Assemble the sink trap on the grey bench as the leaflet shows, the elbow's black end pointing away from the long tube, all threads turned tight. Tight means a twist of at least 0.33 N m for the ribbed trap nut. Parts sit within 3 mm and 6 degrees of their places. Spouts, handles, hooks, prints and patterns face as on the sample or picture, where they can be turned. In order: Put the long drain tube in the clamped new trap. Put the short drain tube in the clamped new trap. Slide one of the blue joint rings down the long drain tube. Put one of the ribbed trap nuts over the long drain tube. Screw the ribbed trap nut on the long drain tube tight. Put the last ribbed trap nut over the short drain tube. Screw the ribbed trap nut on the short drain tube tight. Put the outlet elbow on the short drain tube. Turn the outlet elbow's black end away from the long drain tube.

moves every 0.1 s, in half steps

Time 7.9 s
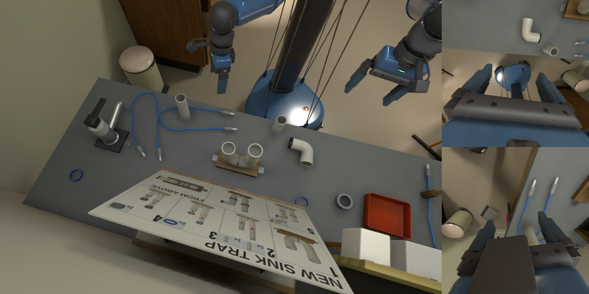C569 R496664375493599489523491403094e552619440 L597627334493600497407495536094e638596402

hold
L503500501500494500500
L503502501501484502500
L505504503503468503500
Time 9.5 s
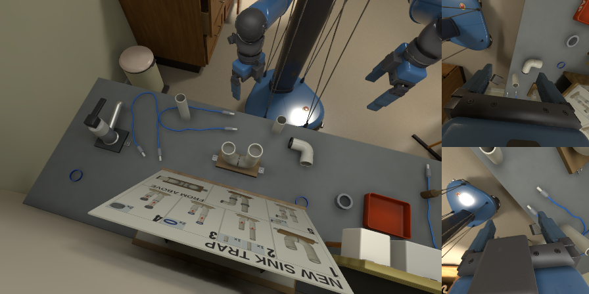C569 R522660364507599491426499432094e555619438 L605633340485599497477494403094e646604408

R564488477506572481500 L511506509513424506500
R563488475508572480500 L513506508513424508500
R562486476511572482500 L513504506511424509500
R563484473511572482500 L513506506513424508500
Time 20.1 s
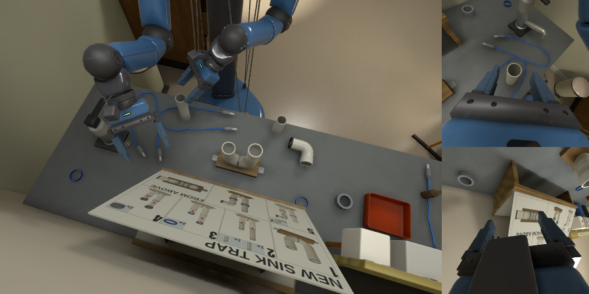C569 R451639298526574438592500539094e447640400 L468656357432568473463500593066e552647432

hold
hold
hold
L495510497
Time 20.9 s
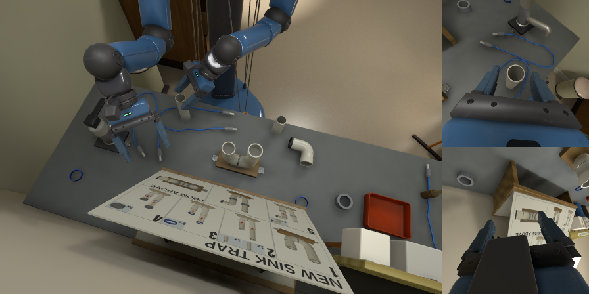C569 R451639298526574438592500539094e447640400 L463665355432568473463500593066e551647431

L479542492
L483534493
L486524496
L493512498
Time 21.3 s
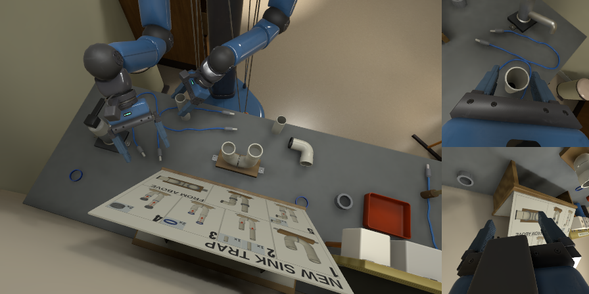C569 R451639298526574438592500539094e447640400 L460672354432568473463500593066e550646430

hold
hold
L501500502500502500465
hold
hold
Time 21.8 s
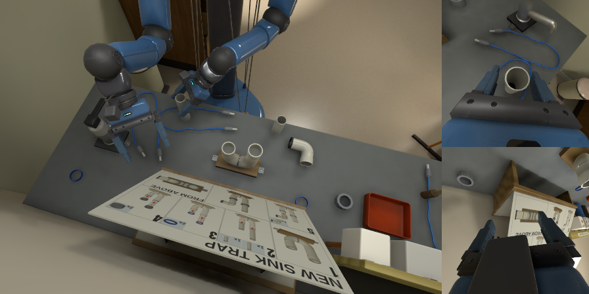C569 R451639298526574438592500539094e447640400 L460672354432568474464500593065e550646430

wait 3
L500498500
hold
L500498500500500500490
hold
hold
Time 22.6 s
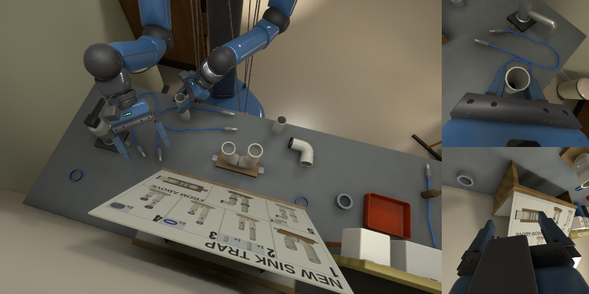C569 R451639298526574438592500539094e447640400 L460672354432568474464500593039e550646430

hold
hold
L500488500500500500506
L500472500
L500450500
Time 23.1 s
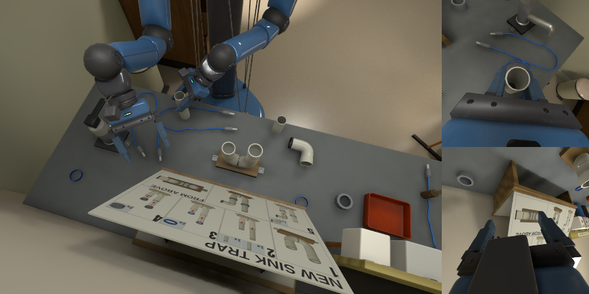C569 R451639298526574438592500539094e447640400 L460668354432568474464500593039e549646430

L504434499500498500500
L527432485500494500500
L553436470501490502500
L575444459501484502500
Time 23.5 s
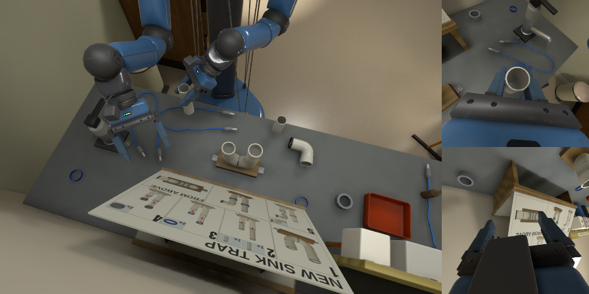C569 R451639298526574438592500539094e447640400 L468653350433568470459499591039e549646427

L586454453500482500500
L590460454500482500500
L590460454500482500500
L588460453499482498500
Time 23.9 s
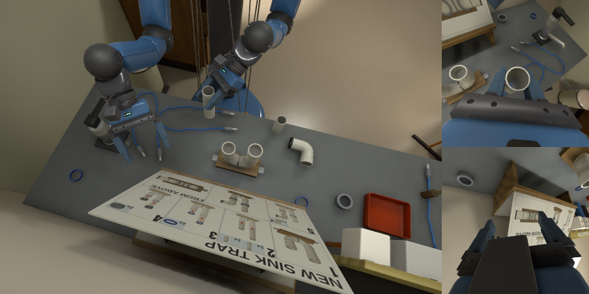C569 R451639298526574438592500539094e447640400 L485645341437567462448499585039e552646425

L590458452499482498500
L589456450501480497500
L586456449501480497500
L587456451501482497500
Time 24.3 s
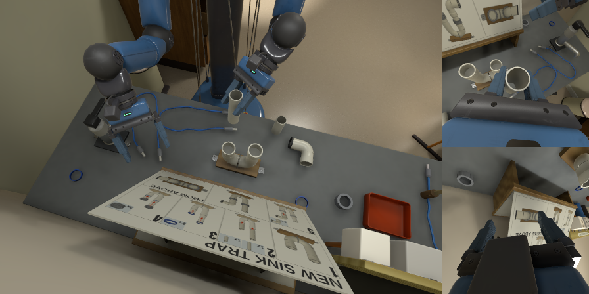C569 R451639298526574438592500539094e447640400 L507634328445569453435500576039e554644418

L587456451499482498500
L583458452500482500500
L579462458500482500500
L567470468500484500500
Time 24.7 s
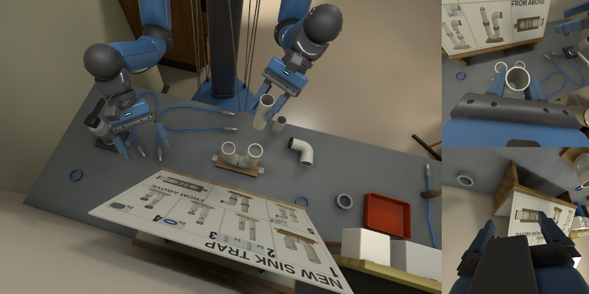C569 R451639298526574438592500539094e447640400 L525626318451569446425499567039e558641408

L553478476498488501500
L535484484498492501500
L520490491
L510494497499498498500
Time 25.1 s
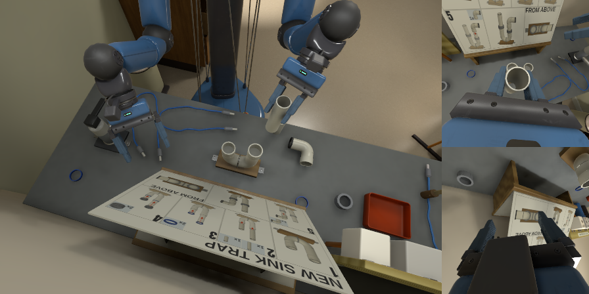C569 R451639298526574438592500539094e447640400 L532623315454568443422500563039e560640405

hold
hold
hold
L493500492
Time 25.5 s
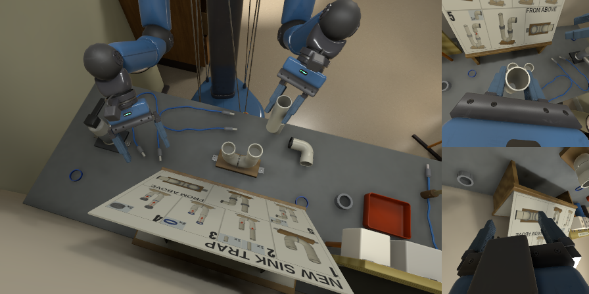C569 R451639298526574438592500539094e447640400 L532623315455568443422500563039e560639405

L483502480
L472502465
L462504454501500502500
L460506448
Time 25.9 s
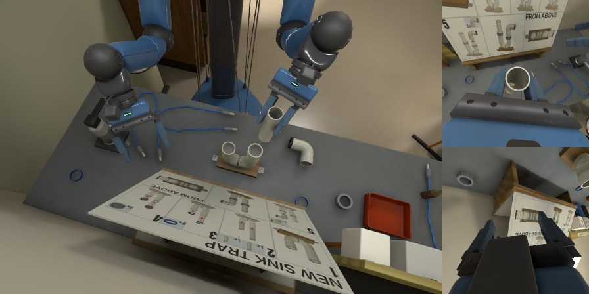C569 R451639298526574438592500539094e447640400 L526623307454568443422499563039e558637400

L461510452
L475520468
L487528485
L496526495
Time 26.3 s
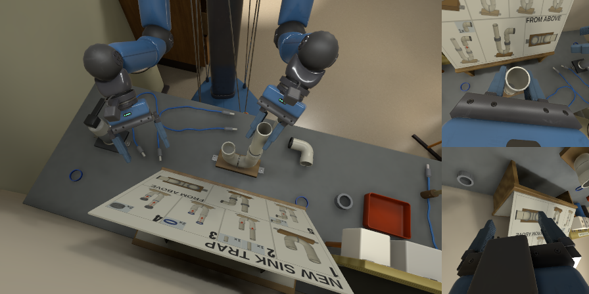C569 R451639298526574438592500539094e447640400 L521629300454568443422499563039e555635397

L500520500
L501518502
L500520500
L500524500
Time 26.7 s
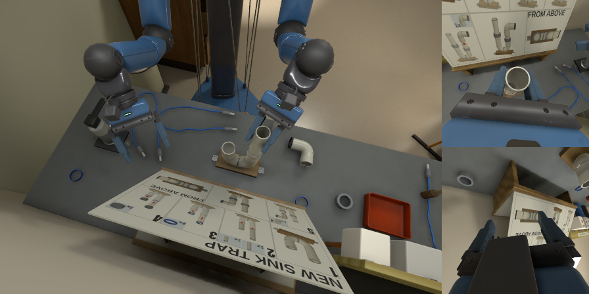C569 R451639298526574438592500539094e447640400 L521633300454568443422499563039e556637399

L501528502
L501524502
L500518500
hold
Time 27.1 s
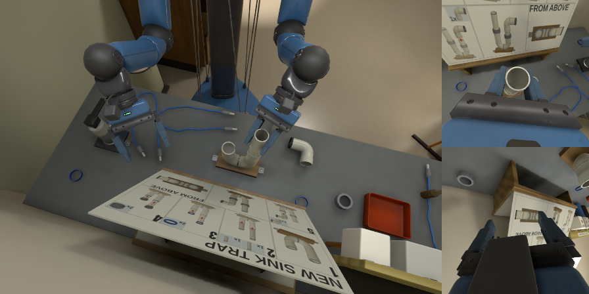C569 R451639298526574438592500539094e447640400 L521636300454567443422500563039e556638402

hold
hold
L500510500502500499520
hold
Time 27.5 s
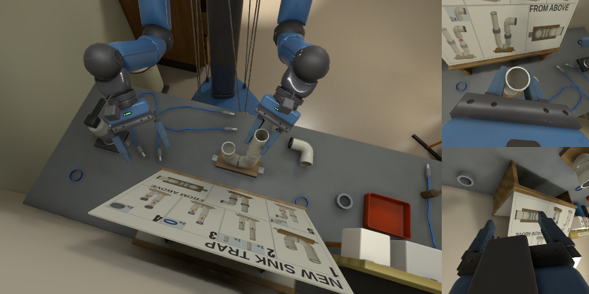C569 R451639298526574438592500539094e447640400 L521636300454568443422500563039e556638402

hold
hold
hold
hold
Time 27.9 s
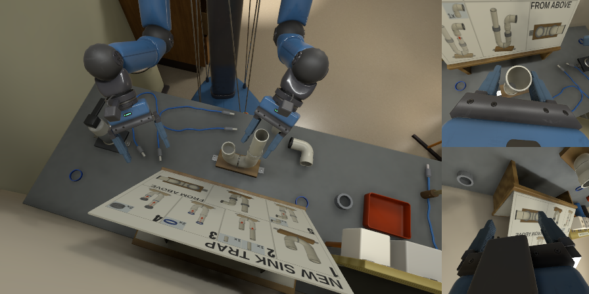C569 R451639298526574438592500539094e447640400 L521638300454568443422499563059e556638402

R503500501 L501496502
R512502505500498500500 L506488506
R526504510502494499500 L513478513
R549508520503488501500 L518464524
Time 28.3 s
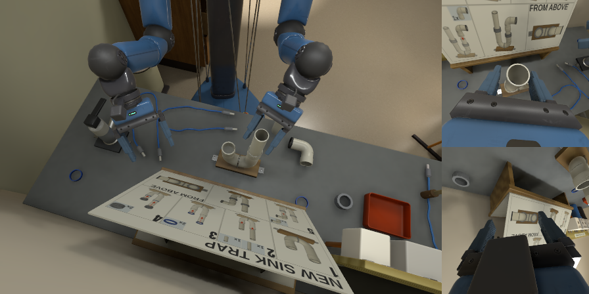C569 R455640299528575440591500542094e448640400 L522635302454568443422500563059e556638402

R571514530501484502500 L527452531
R586518539500480500500 L541462537502498499500
R595518545502478499500 L555486539504496499500
R596520549502478499500 L569522530506494498500
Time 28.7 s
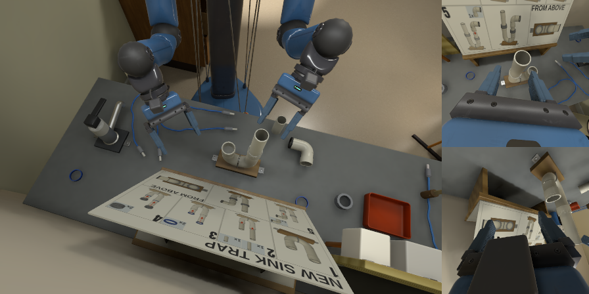C569 R474644308537575446583500556094e452643406 L533629310456569443421499561059e559639404

R594522549500476500500 L581552516508490498500
R594524549500476500500 L589562501505484496500
R595522547499478498472 L591560489503480497500
R595522547499478498500 L593554482503476497500
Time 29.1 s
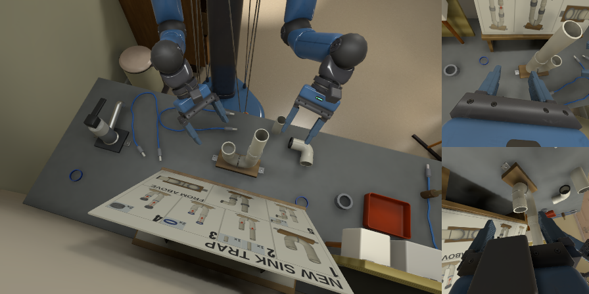C569 R493648318544575451574500568094e456645414 L550641310463572441415498552059e564642411

R594520549501476497500 L594550478501476497500
R593520547501476497500 L591546481501476496500
R595518545500478500500 L584544485501478496500
R595518547500478500500 L568538490501482497500
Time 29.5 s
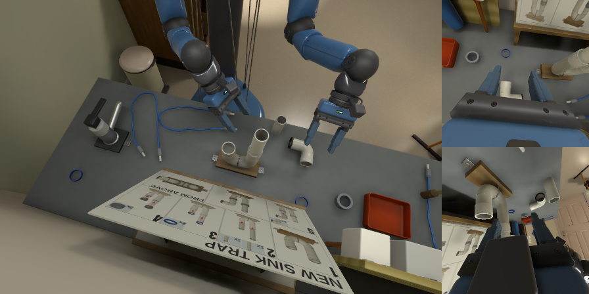C569 R517653329553575461559500581066e460646418 L571652306476574437406500535059e568643413

R593518547500478500500 L554532497502486499500
R593518547501480502500 L536520501502492499500
R593518546501480502500 L521512500502494499500
R587524541503482501500 L508504499
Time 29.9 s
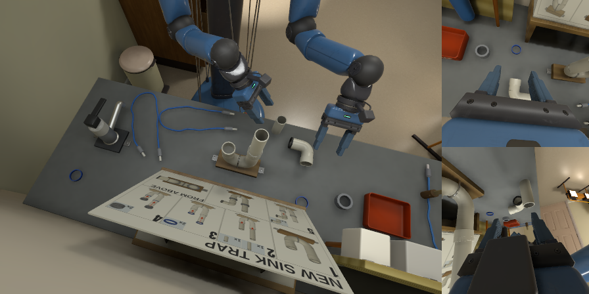C569 R537658340557576470546500589066e464646419 L578657305480574436404499529059e569643414

R578528533502484499500
R557534519500490500500
R535536505500494500500
R521528500
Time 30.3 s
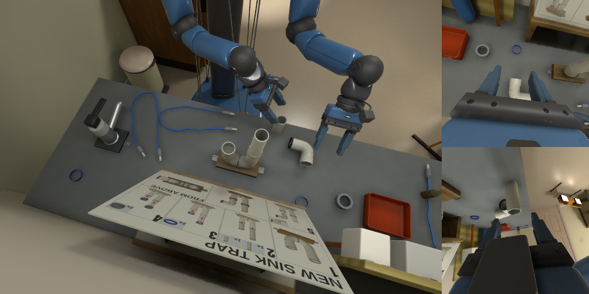C569 R549666343559577475540500592066e468645418 L578657305481574436404500529059e569643414

R510518499
R503508497
hold
hold
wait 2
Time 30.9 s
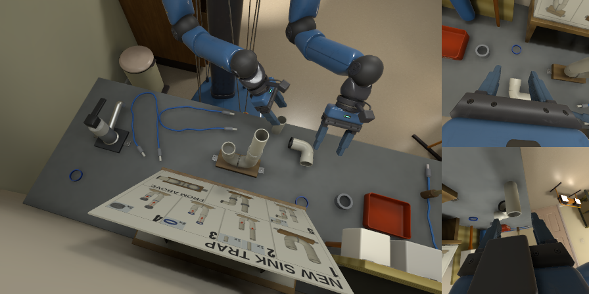C569 R550667343559576475540500592066e468645418 L578657305481574436404500529059e569643414

R504512499
R510526497
R515538493
R520548489
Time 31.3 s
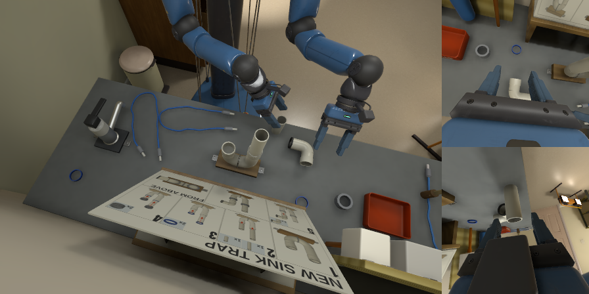C569 R551673342559577475540500592066e468645418 L578657305481574436404500529059e569643414

R520550491
R518544492
R515536495 L500500500
R511526496
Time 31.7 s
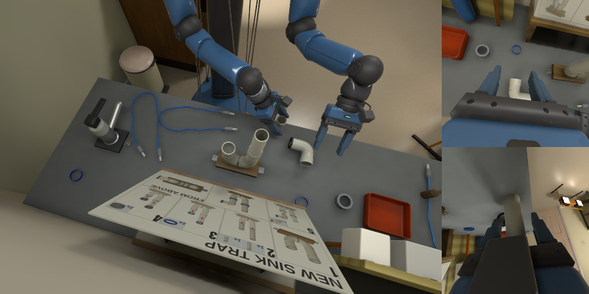C569 R556683340559577475540500592066e470644416 L578657305481575436404500529059e569643414

R506512498
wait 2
R498500501500500500465
hold
R500500500
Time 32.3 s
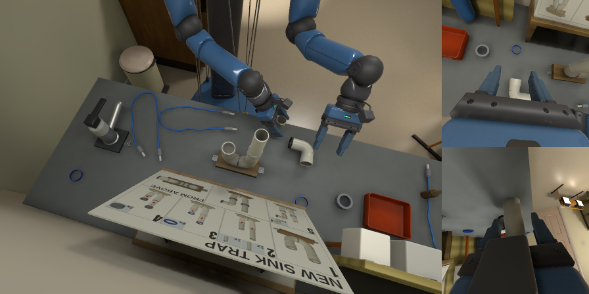C569 R556684339559576475540500592066e471644416 L578657305481574436404500529059e569643414

hold
hold
hold
hold
hold
R500500500500500500490
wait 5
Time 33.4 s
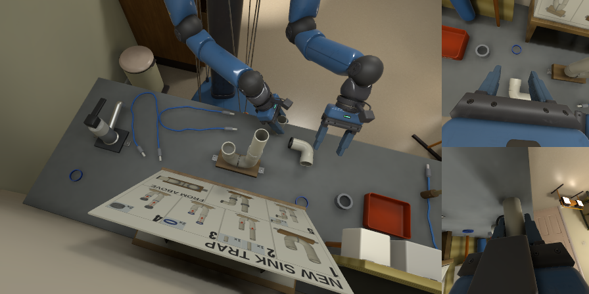C569 R556684339559576475540500592039e471644416 L578657305481574436404500529059e569643414

R500488500 L498506492498500501500
R500474500 L494514481496500501500
R500454500 L486526464494500500500
R496440499500502500500 L479538450492500501500
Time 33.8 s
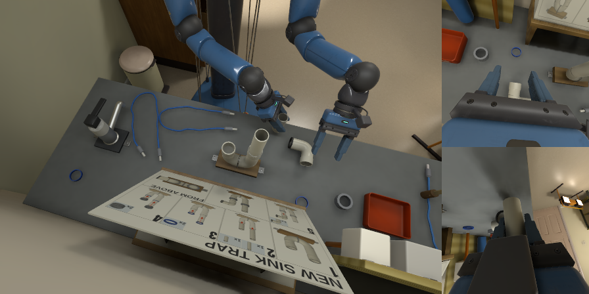C569 R556679339559576475540500592039e471644415 L577660301480573434404500529059e569642413

R476436491500506500500 L476550438489500504500
R455442483499510498500 L475556430489500504500
R431452476499514496500 L476552432489498504500
R415458471499518498500 L476548440490498503500
